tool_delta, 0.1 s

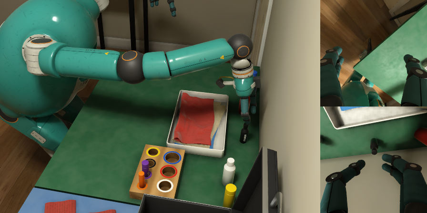R 271 730 894, 23 97 -7, 29 0 96, 35, tips 0 -27 145, 12 25 146, -12 26 147. L 14 644 1500, 8 100 -2, 54 -6 -84, 126, tips 0 75 145, 12 -74 146, -12 -74 146. Base. Camera 847, 0 62 79, 100 0 0

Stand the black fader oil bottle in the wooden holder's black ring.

R500500500500500500501t500500500i500500500m500500500 L500500500t500501501i500500500m500500500 B500500500
